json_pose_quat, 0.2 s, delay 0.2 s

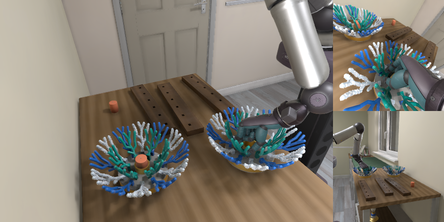R 464 179 43, 29 13 -95, 42 -91 1, 0, tips 17 37 123, 17 56 125, 6 45 63, -10 43 56, -22 42 51. Base. Camera 810 531 508, -25 -78 -57, -94 34 -6
{"arm": {"position": [0.464, 0.179, 0.043], "rotation": [0.031, -0.964, -0.212, -0.157], "gripper": 0.000, "thumb": [0.017, 0.037, 0.123], "index": [0.017, 0.056, 0.125], "middle": [0.006, 0.045, 0.063], "ring": [-0.010, 0.043, 0.056], "little": [-0.022, 0.042, 0.051]}, "base": [0.000, 0.000, 0.000]}

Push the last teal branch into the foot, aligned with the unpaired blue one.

{"arm": {"position": [0.463, 0.179, 0.044], "rotation": [0.033, -0.965, -0.212, -0.150], "thumb": [0.016, 0.039, 0.122], "index": [0.017, 0.053, 0.124], "little": [-0.021, 0.041, 0.051]}}
